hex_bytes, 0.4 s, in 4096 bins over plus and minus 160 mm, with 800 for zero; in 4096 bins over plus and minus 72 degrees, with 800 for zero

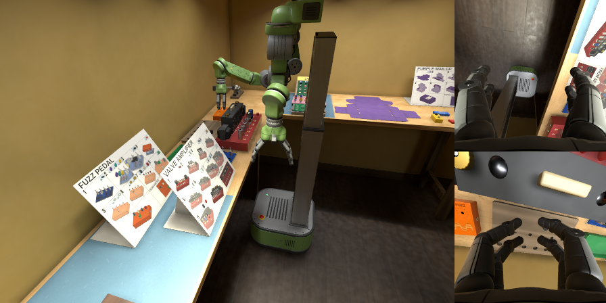R -61 545 1476, -2 100 -9, -4 -9 -100, 25, tips 19 -21 146, 18 21 147, -18 20 147, -18 -21 146. L 155 519 798, 0 100 0, -98 0 18, 126, tips 18 74 147, 18 -74 147, -18 -74 147, -18 74 147. Base. Camera 722, -2 51 86, 100 4 0

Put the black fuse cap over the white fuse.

5E99B7BFD8047AB46BCC38008008008008008008008008008008008007FE7FF7FF800800800000800800800800800800800800800800800800800800800
